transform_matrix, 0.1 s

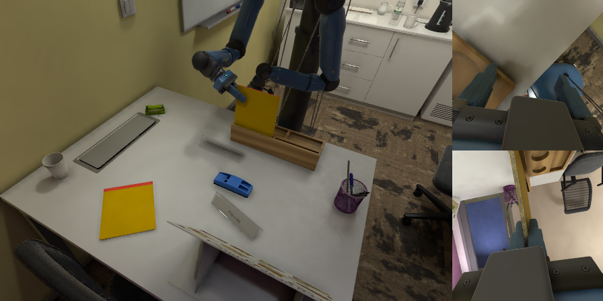R 459 230 550, -43 77 -47, -87 -49 0, 9. L 339 83 358, 30 -15 -94, -46 -89 0, 94. Base. Camera 1038 981 1144, -41 -61 -68, -85 53 3
right matrix: 0.229 -0.872 -0.432 0.459 -0.410 -0.489 0.770 0.230 -0.883 0.001 -0.469 0.550; gripper: 0.009
left matrix: 0.837 -0.457 0.301 0.339 -0.430 -0.890 -0.154 0.083 0.338 0.000 -0.941 0.358; gripper: 0.094
base: 0.000 0.000 0.000

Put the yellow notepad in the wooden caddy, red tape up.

right matrix: 0.227 -0.872 -0.433 0.459 -0.408 -0.489 0.771 0.230 -0.884 0.001 -0.467 0.537; gripper: 0.000
